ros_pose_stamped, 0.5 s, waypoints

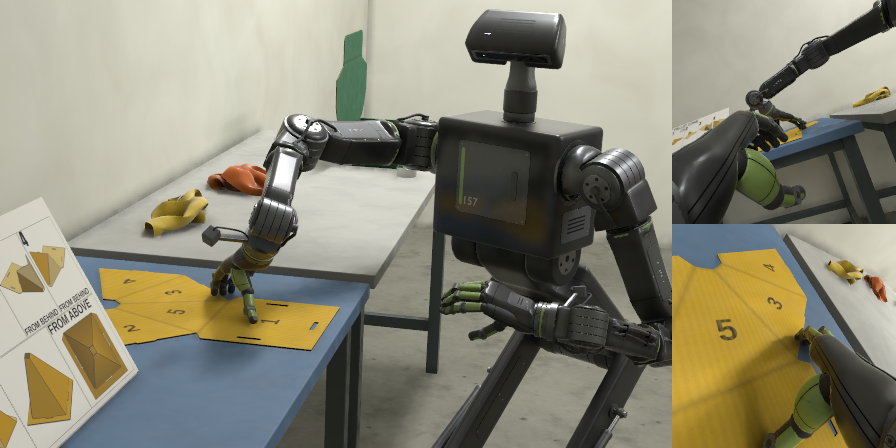R 569 -216 -5, 4 -2 -100, -35 -94 0, 96, tips 15 -37 105, 21 131 106, 4 131 107, -13 131 104, -31 125 83. L 331 113 13, 13 -81 -57, -42 47 -78, 62, tips 15 -8 124, 21 -85 126, 4 -85 125, -12 -86 122, -27 -88 109. Base. Camera 1872 1181 659, -72 -64 -25, -67 74 3
right_pose: {position: {x: 0.5689, y: -0.2161, z: -0.0046}, orientation: {x: 0.984, y: -0.178, z: 0.022, w: 0.005}}
right_gripper: {position: 0.0960}
right_thumb: {thumb_x: 0.0149, thumb_y: -0.0370, thumb_z: 0.1050}
right_index: {index_x: 0.0210, index_y: 0.1309, index_z: 0.1062}
right_middle: {middle_x: 0.0038, middle_y: 0.1311, middle_z: 0.1066}
right_ring: {ring_x: -0.0127, ring_y: 0.1311, ring_z: 0.1044}
right_little: {little_x: -0.0308, little_y: 0.1252, little_z: 0.0831}
left_pose: {position: {x: 0.3307, y: 0.1126, z: 0.0129}, orientation: {x: 0.221, y: -0.857, z: 0.464, w: 0.044}}
left_gripper: {position: 0.0620}
left_thumb: {thumb_x: 0.0150, thumb_y: -0.0084, thumb_z: 0.1245}
left_index: {index_x: 0.0210, index_y: -0.0854, index_z: 0.1257}
left_middle: {middle_x: 0.0041, middle_y: -0.0853, middle_z: 0.1254}
left_ring: {ring_x: -0.0125, ring_y: -0.0858, ring_z: 0.1216}
left_little: {little_x: -0.0273, little_y: -0.0876, little_z: 0.1091}
base: {forward: 0.0000, left: 0.0000, turn_left: 0.000}

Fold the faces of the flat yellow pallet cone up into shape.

right_pose: {position: {x: 0.5498, y: -0.2129, z: -0.0120}, orientation: {x: 0.996, y: -0.085, z: 0.022, w: -0.001}}
right_thumb: {thumb_x: 0.0152, thumb_y: -0.0362, thumb_z: 0.1073}
right_index: {index_x: 0.0212, index_y: 0.1285, index_z: 0.1081}
right_middle: {middle_x: 0.0040, middle_y: 0.1297, middle_z: 0.1099}
right_ring: {ring_x: -0.0126, ring_y: 0.1304, ring_z: 0.1041}
right_little: {little_x: -0.0304, little_y: 0.1248, little_z: 0.0830}
left_pose: {position: {x: 0.3310, y: 0.1124, z: 0.0128}, orientation: {x: 0.221, y: -0.857, z: 0.463, w: 0.044}}
left_gripper: {position: 0.0616}
left_thumb: {thumb_x: 0.0148, thumb_y: -0.0088, thumb_z: 0.1244}
left_index: {index_x: 0.0210, index_y: -0.0852, index_z: 0.1252}
left_middle: {middle_x: 0.0041, middle_y: -0.0856, middle_z: 0.1253}
left_ring: {ring_x: -0.0125, ring_y: -0.0864, ring_z: 0.1216}
left_little: {little_x: -0.0275, little_y: -0.0883, little_z: 0.1091}
base: {forward: 0.0001, left: -0.0001, turn_left: 0.000}
